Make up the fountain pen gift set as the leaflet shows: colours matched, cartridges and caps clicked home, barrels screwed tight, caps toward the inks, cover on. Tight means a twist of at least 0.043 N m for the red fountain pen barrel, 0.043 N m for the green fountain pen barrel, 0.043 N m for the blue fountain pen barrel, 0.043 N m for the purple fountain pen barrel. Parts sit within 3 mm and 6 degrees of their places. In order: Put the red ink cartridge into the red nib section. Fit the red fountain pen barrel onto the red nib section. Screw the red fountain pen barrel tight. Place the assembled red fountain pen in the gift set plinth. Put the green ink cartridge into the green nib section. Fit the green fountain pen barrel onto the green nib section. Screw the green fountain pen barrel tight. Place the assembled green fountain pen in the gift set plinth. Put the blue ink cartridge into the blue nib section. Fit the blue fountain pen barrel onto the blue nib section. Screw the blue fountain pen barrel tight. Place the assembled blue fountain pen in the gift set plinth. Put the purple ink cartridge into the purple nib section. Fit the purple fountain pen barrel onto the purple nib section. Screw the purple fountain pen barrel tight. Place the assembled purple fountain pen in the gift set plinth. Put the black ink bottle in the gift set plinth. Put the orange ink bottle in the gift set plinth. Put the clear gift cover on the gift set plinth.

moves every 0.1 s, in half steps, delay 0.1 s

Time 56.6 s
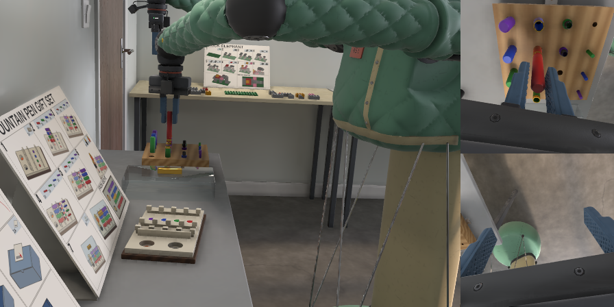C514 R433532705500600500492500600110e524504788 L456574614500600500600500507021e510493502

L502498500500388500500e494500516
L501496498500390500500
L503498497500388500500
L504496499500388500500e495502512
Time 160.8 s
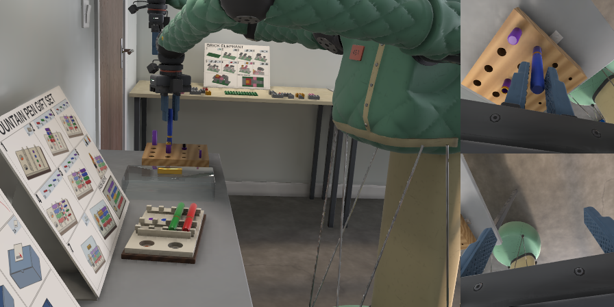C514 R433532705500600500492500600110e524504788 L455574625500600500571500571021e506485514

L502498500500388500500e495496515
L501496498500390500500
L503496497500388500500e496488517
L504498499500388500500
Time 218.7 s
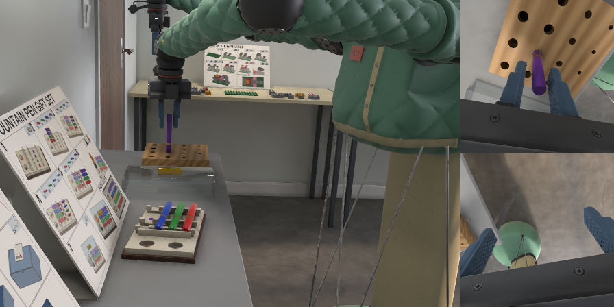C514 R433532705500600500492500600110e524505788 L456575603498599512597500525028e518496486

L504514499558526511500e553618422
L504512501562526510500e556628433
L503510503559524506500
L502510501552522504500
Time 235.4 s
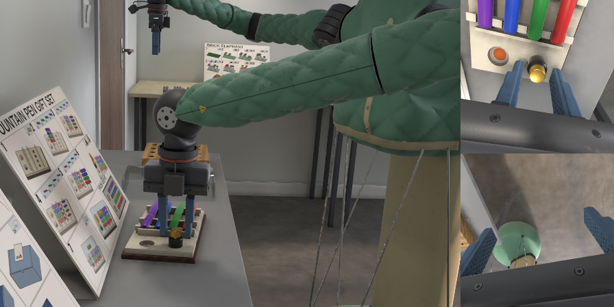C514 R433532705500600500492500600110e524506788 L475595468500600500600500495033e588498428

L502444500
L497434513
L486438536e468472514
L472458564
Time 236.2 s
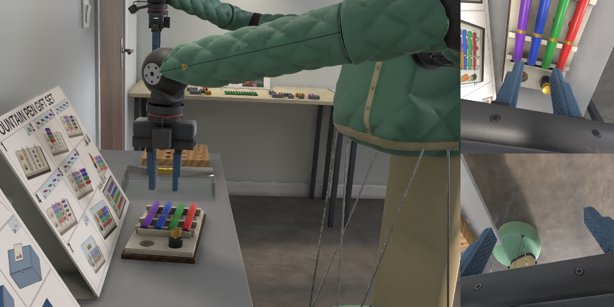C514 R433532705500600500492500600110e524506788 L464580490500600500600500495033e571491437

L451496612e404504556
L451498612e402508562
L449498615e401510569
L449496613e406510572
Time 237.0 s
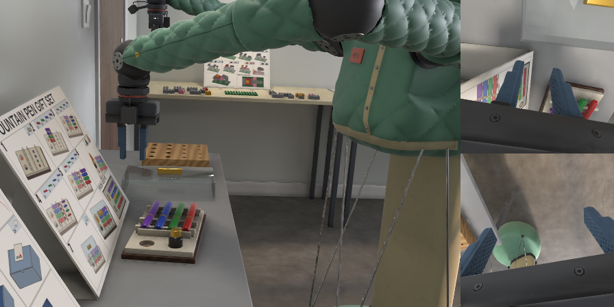C514 R433532705500600500492500600110e524506788 L441579540500600500600500495033e534491465

L449496615e416522598
L450496611e425520598
L449496613e427520606
L450498611e430520611
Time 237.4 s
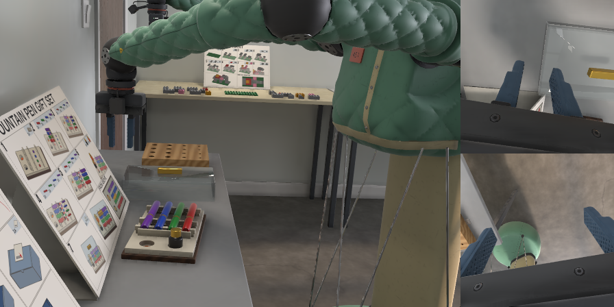C514 R433532705500600500492500600110e524506788 L431579562500600500600500495033e523492479

L451496612e437520614
L449496615e439528622
L450496611e447530622
L449496613e451528631
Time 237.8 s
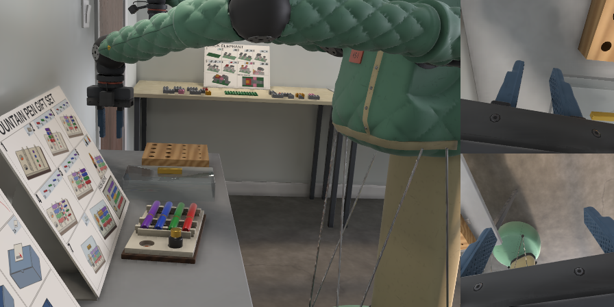C514 R433532705500600500492500600110e524506788 L418579590500600500600500495033e507496508

L449498607e458530633
L452506592e463536630
L455518562e473544611
L463524534e484542586
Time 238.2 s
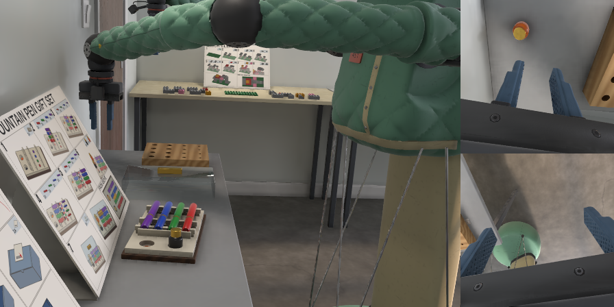C514 R433532705500600500492500600110e524506788 L406581611501600500600499495033e500501531

L476522510
L487512497
L497504495
hold
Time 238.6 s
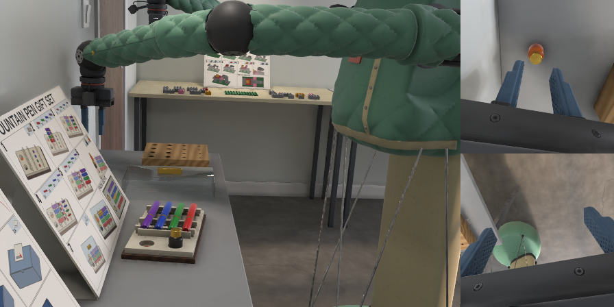C514 R433532705500600500492500600110e524506788 L401585614500600500600500495033e500504536

hold
hold
L502500500500500500503
L502504500
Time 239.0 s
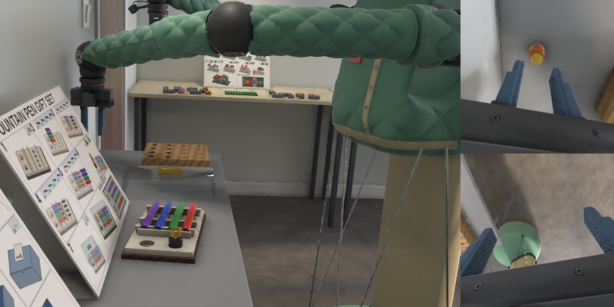C514 R433532705500600500492500600110e524506788 L401585614500600500600500495033e500504536

L504512499
L504522499
L504532499
L502536500
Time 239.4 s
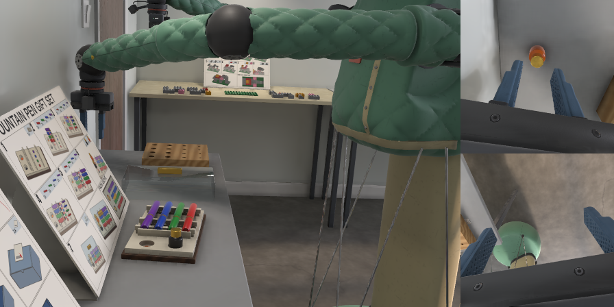C514 R433532705500600500492500600110e524506788 L401590614500600500600500495036e499508537

L501534498
L504530499e496528534
L504518499
L502504500
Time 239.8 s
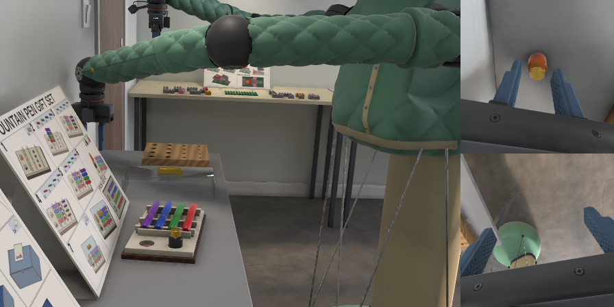C514 R433532705500600500492500600110e524506788 L401598614500600500600500495036e499511538

L503500497
L503498497
hold
hold
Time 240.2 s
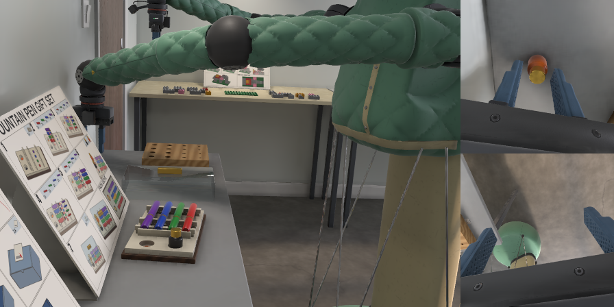C514 R433532705500600500492500600110e524506788 L401598614500600500600500495036e499512538

hold
hold
hold
L504494499
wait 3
L504496499500500500464
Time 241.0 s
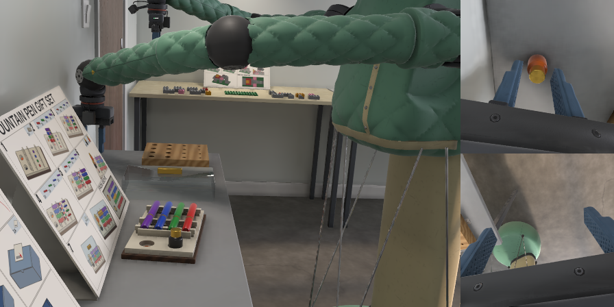C514 R433532705500600500492500600110e524506788 L401598614500600500600500495036e499511538

hold
hold
hold
L504492499
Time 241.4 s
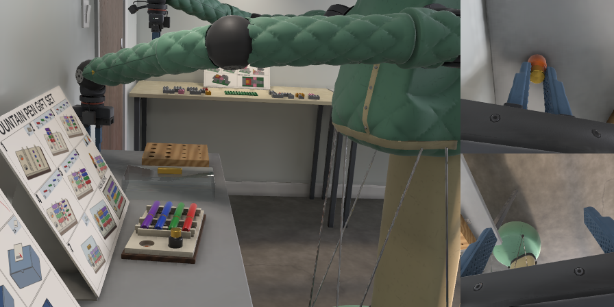C514 R433532705500600500492500600110e524506788 L401598614500600500600500495017e499511538

L504484499
L501468498
L501446498
L505426497
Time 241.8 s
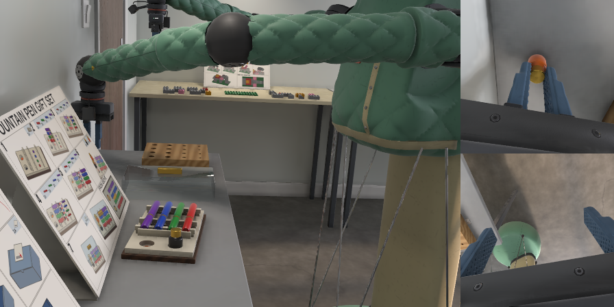C514 R433532705500600500492500600110e524506788 L401592614500600500600500495017e500508537

L508416492e499464504
L518424471e502462483
L531446439e512472446
L545472411e519486417
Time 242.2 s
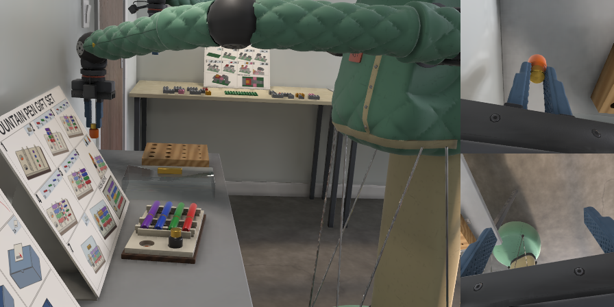C514 R433532705500600500492500600110e524506788 L405577608500600500600500495017e501498527

L553488393e525492406
L557496386e534496399
L560496383e541498396
L562498382e542502402
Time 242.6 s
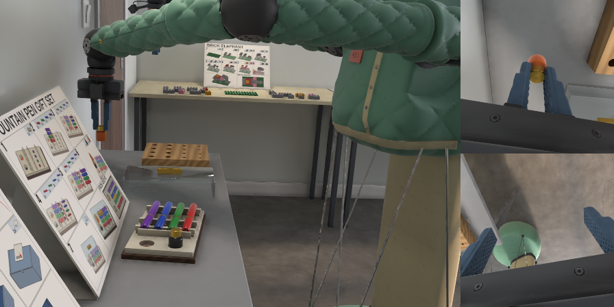C514 R433532705500600500492500600110e524506788 L414576587499600500600501495017e507494508

L560498383e548496406
L560500381e550502410
L560498383e555500413
L560498381e558502416
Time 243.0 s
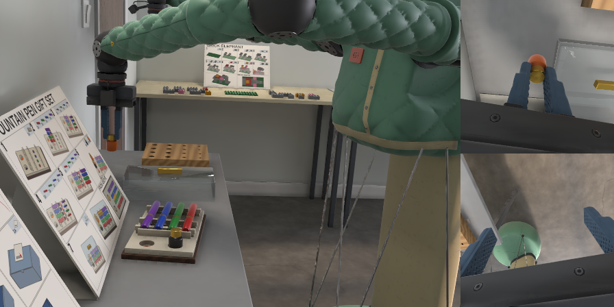C514 R433532705500600500492500600110e524506788 L428576559500600500600500495017e523491478

L559498385e563504419
L557498384e564500425
L552498383e564504431
L549496379e565508435
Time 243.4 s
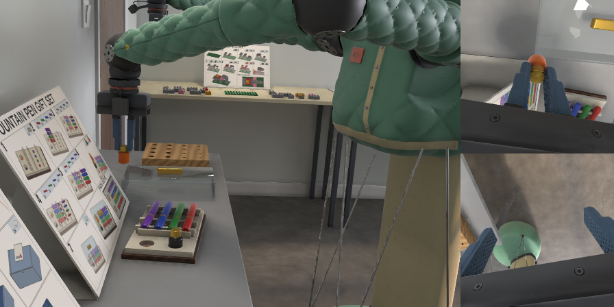C514 R433532705500600500492500600110e524506788 L440576534500600500600500495017e539490460

L545498378e568508439
L543498377e565506445
L542498381e561508453
L541496379e565508454
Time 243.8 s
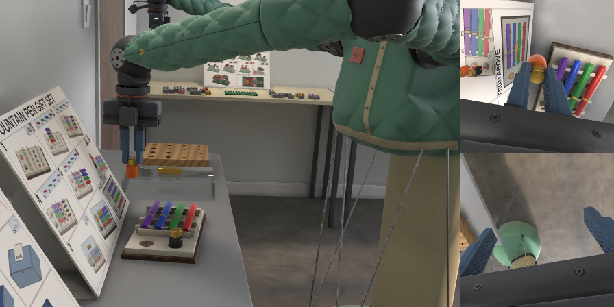C514 R433532705500600500492500600110e524506788 L449576507500600500600500495017e556490446

L541498379e564508458
L540498382e561508463
L540500382e556508468
L535510397
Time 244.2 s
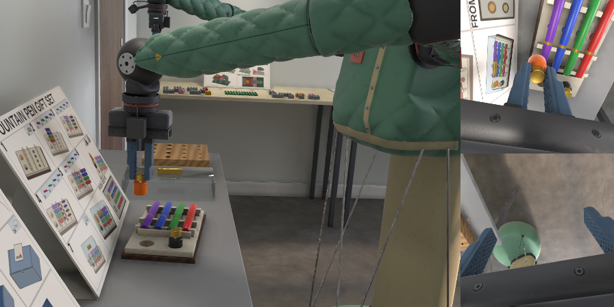C514 R433532705500600500492500600110e524506788 L457576481500600500600500495017e573491436

L529522421
L520528448
L513526470
L505516488
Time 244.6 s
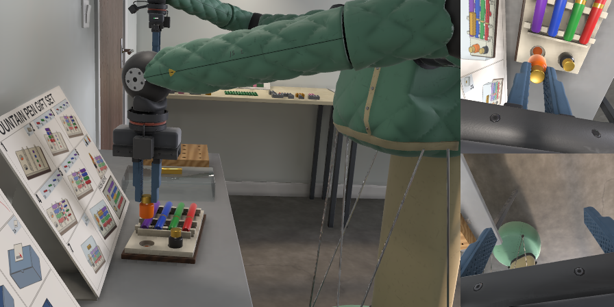C514 R433532705500600500492500600110e524507788 L462582469500600500600500495017e579494432

L503504497
hold
hold
hold
Re491480496 L502504500e485500506
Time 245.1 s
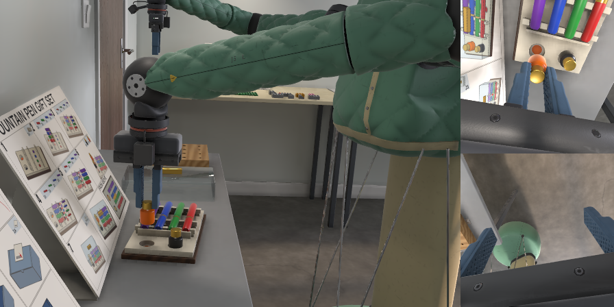C514 R433532705500600500492500600110e524507788 L462583469500600500600500495017e580495432

L502510500
L502520500
L504534501
L502534501
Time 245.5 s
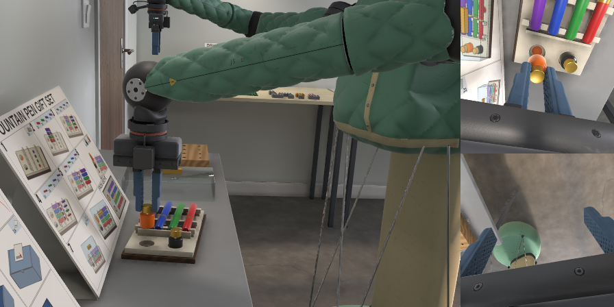C514 R433532705500600500492500600110e525505789 L462586469500600500600500495017e579495432

L502532500
L504526499
L504520499
L502512500
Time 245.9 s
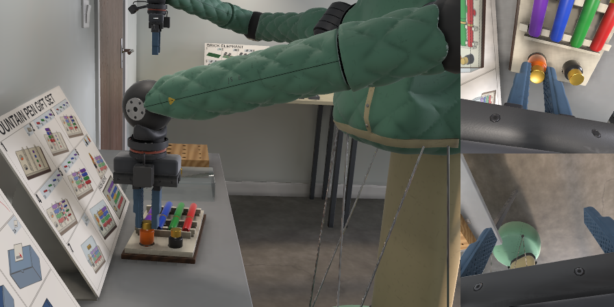C514 R433532705500600500492500600110e525505789 L462594469500600500600500495017e578500433

L502506500e481500509
Le485502506
Re488492495
Re488500495 Le489506505
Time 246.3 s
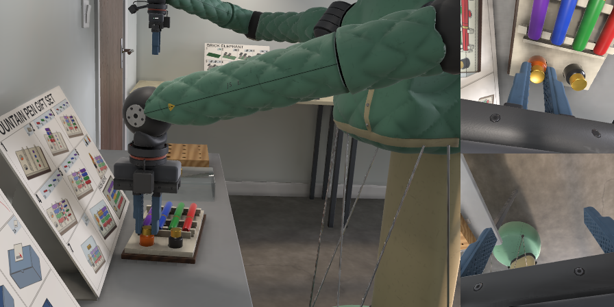C514 R433532705500600500492500600110e525504789 L462595469500600500600500495017e577499433

hold
hold
hold
hold
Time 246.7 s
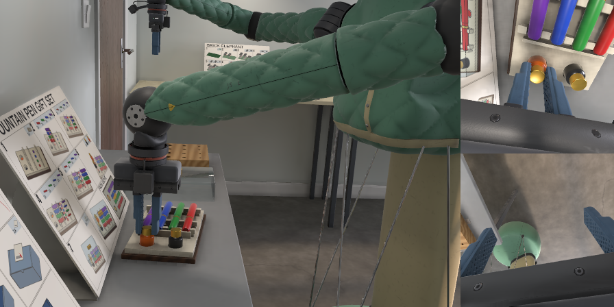C514 R433532705500600500492500600110e525505789 L462595469500600500600500495017e577499433

L502496500500500500516
hold
hold
hold
L504492499
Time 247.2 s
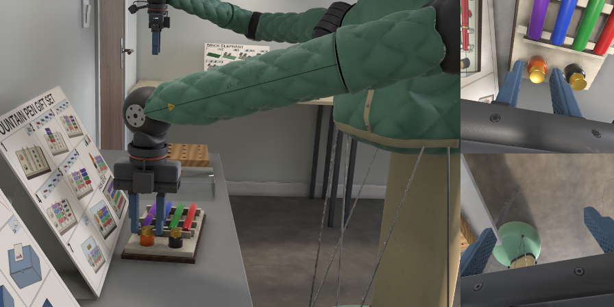C514 R433532705500600500492500600110e525505789 L462595469500600500600500495033e577499433

L504484499
L502466500
L502442501500498502500
L502430518500490500500e491472506
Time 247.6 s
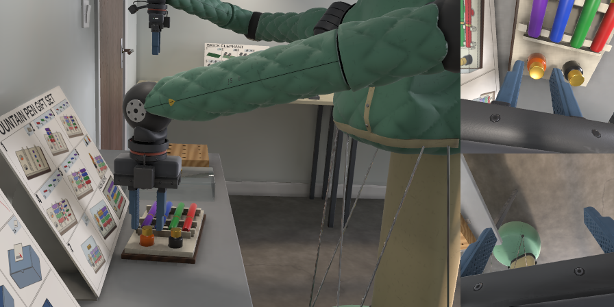C514 R433532705500600500492500600110e525505789 L462590469500600500600500495033e579497432

Re488490495 L502436543500474500500e480470511
L502454576500456500500e469480516
L502474604500438500500e452486524
L502490621500428500500e440496531
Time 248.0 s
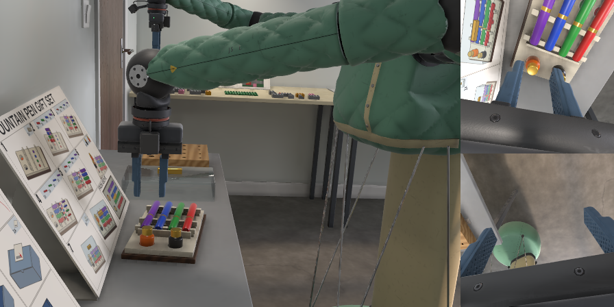C514 R433532705500600500492500600110e525505789 L462579481500600500598501520033e575491435

L502490627500424500500e433492537
L503490625502424500500e433492539
L504490629502422500500e428494544
L504490629500422500500e425494549
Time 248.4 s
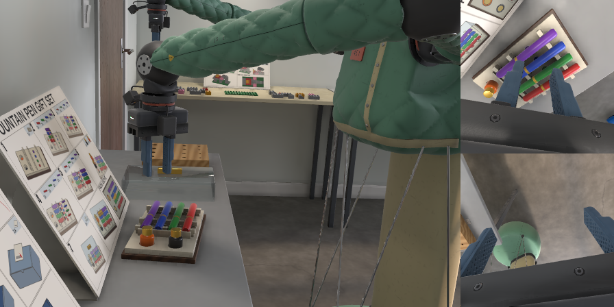C514 R433532705500600500492500600110e525505789 L462577508500600500572500569033e562488442

L502490629500422500500e422496553
L501492625502424500500e423498557
L503494627502424500500e426498559
L504502610500436502500e431504557
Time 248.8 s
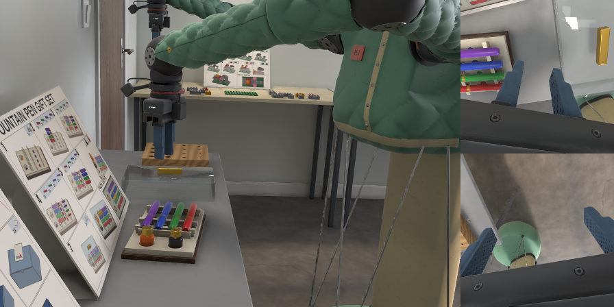C514 R433532705500600500492500600110e524505788 L462576536501600499522500598033e547485453

L502514596500452502500e435512557
L504522567502472500500e452518542
L503522538502488500500
L502514516
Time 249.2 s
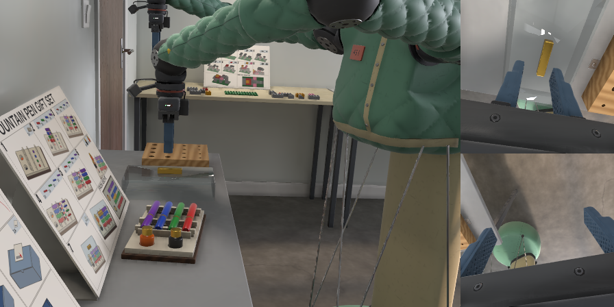C514 R433533705500600500492500600110e524505788 L462580555501600500491500600033e538487461

hold
hold
hold
hold
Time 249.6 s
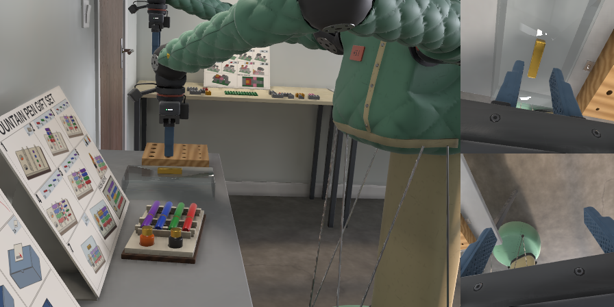C514 R433532705500600500492500600110e524505788 L462581556500600500491500600033e538488462

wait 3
L501498498
hold
L502498500
hold
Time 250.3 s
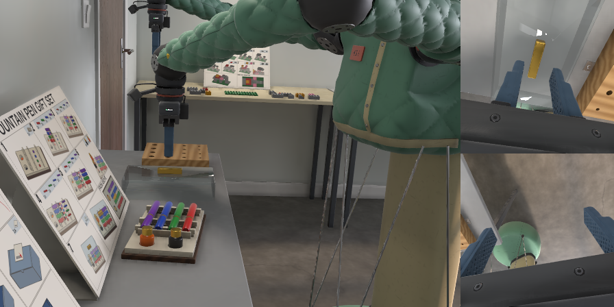C514 R433532705500600500492500600110e524505788 L462581556500600500491500600033e538488462

hold
L504502499
L503508497
L503520497500502500500
L503532497
